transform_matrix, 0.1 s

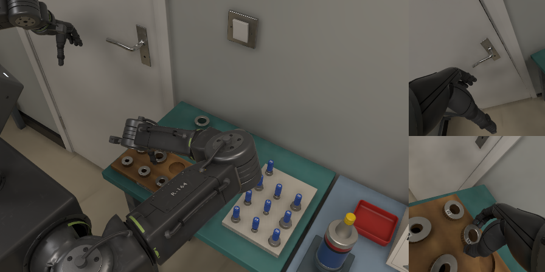R 471 57 33, 2 -5 -100, 95 33 0, 42, tips 12 10 105, 20 65 105, 6 66 106, -9 36 47, -18 35 43. L 461 351 266, -1 -1 -100, -92 -40 1, 81, tips 13 10 103, 18 -89 104, 3 -90 105, -11 -90 102, -24 -88 86. Base. Camera -6 -483 846, 55 43 -72, 61 -79 0
right matrix: -0.325 0.946 0.015 0.471 0.944 0.325 -0.046 0.057 -0.049 0.000 -0.999 0.033; gripper: 0.042; thumb: 0.012 0.010 0.105; index: 0.020 0.065 0.105; middle: 0.006 0.066 0.106; ring: -0.009 0.036 0.047; little: -0.018 0.035 0.043
left matrix: 0.396 -0.918 -0.008 0.461 -0.918 -0.396 -0.006 0.351 0.002 0.009 -1.000 0.266; gripper: 0.081; thumb: 0.013 0.010 0.103; index: 0.018 -0.089 0.104; middle: 0.003 -0.090 0.105; ring: -0.011 -0.090 0.102; little: -0.024 -0.088 0.086
base: 0.000 0.000 0.000

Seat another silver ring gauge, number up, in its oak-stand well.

right matrix: -0.179 0.984 0.009 0.502 0.983 0.179 -0.041 0.038 -0.042 0.001 -0.999 0.055; gripper: 0.054; thumb: 0.012 0.003 0.105; index: 0.020 0.073 0.105; middle: 0.006 0.073 0.106; ring: -0.009 0.035 0.049; little: -0.018 0.034 0.045
left matrix: 0.396 -0.918 -0.008 0.461 -0.918 -0.396 -0.004 0.351 0.001 0.009 -1.000 0.266
